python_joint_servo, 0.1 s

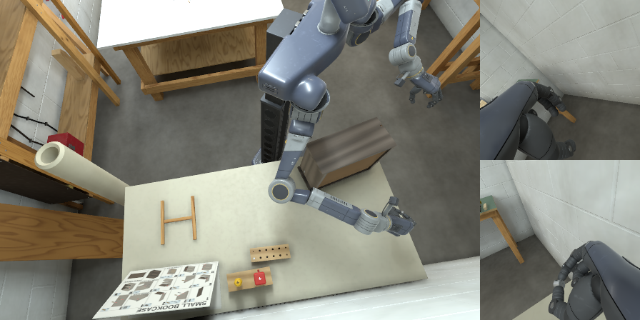R joints 73 55 -84 79 95 -43 9, 569 -265 1012, 11 72 -68, 99 -13 2, 3, tips 18 33 106, 18 58 109, 6 44 63, -10 43 56, -22 42 51. L joints 59 100 -102 133 33 -68 93, 451 173 1121, 28 0 -96, -96 0 -28, 44, tips 15 -17 124, 24 -76 125, 6 -77 125, -10 -40 66, -22 -39 60. Torso joints 690. Base. Camera 205 -722 2031, -27 30 -91, 85 53 -8
right.servo_j([1.275, 0.959, -1.465, 1.380, 1.664, -0.747, 0.165])
right.gripper.move(0.003)
right.move_thumb(0.018, 0.033, 0.106)
right.move_index(0.018, 0.058, 0.109)
right.move_middle(0.006, 0.044, 0.063)
right.move_ring(-0.010, 0.043, 0.056)
right.move_little(-0.022, 0.042, 0.051)
left.servo_j([1.023, 1.747, -1.773, 2.318, 0.582, -1.179, 1.621])
left.gripper.move(0.044)
left.move_thumb(0.015, -0.017, 0.124)
left.move_index(0.024, -0.076, 0.125)
left.move_middle(0.006, -0.077, 0.125)
left.move_ring(-0.010, -0.040, 0.066)
left.move_little(-0.022, -0.039, 0.060)
torso.move(0.690)
base.move(0.000, 0.000, 0.000)

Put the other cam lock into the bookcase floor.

right.servo_j([1.333, 0.902, -1.414, 1.414, 1.788, -0.809, 0.127])
right.gripper.move(0.000)
right.move_thumb(0.018, 0.038, 0.103)
right.move_index(0.020, 0.051, 0.105)
right.move_middle(0.006, 0.045, 0.063)
right.move_ring(-0.010, 0.043, 0.057)
right.move_little(-0.022, 0.042, 0.052)
left.servo_j([1.024, 1.750, -1.769, 2.318, 0.586, -1.179, 1.619])
left.move_little(-0.021, -0.039, 0.060)
